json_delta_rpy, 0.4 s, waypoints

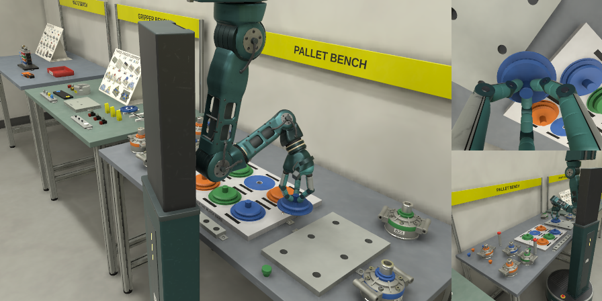R 281 -28 103, 0 -2 -100, -41 91 -2, 15, tips 0 -16 151, 13 8 151, -14 8 151. Base. Camera -353 -978 764, 35 84 -41, 93 -37 2

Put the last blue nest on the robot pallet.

{"arm": {"position": {"x": 7.5, "y": 136.3, "z": -0.7}, "rotation": {"roll": 0.9, "pitch": 0.1, "yaw": 25.9}, "grip": 0.09, "thumb": {"thumb_x": 0.0, "thumb_y": 23.7, "thumb_z": -13.8}, "index": {"index_x": -28.7, "index_y": -16.8, "index_z": -21.9}, "middle": {"middle_x": 30.8, "middle_y": -16.9, "middle_z": -22.9}}, "base": {"forward": -0.1, "left": 0.0, "turn_left": 0.0}}
